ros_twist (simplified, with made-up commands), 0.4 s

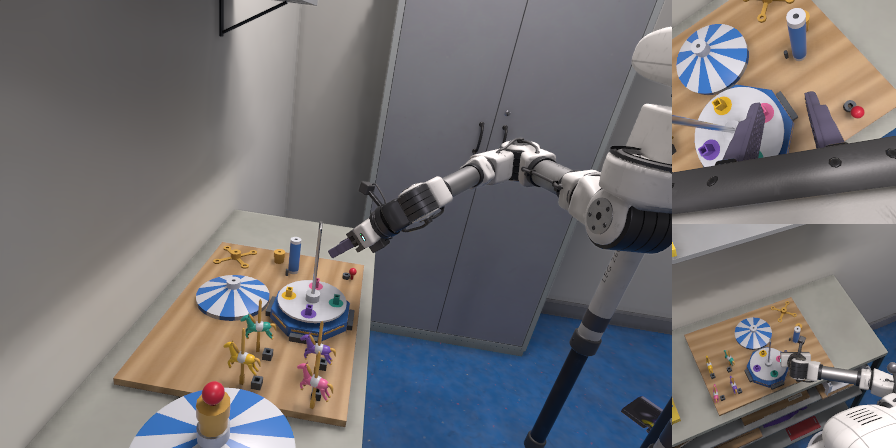R 717 -157 155, 64 -28 -72, -39 -92 0, 43. Base. Camera 681 696 611, 6 -91 -42, -99 -12 12

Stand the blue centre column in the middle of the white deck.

twist: {linear: {x: 0.156, y: -0.133, z: -0.010}, angular: {x: 0.03, y: 0.05, z: 0.03}}
gripper: {position: 0.043}
cmd_vel: {linear: {x: 0.000, y: 0.000}, angular: {z: 0.000}}
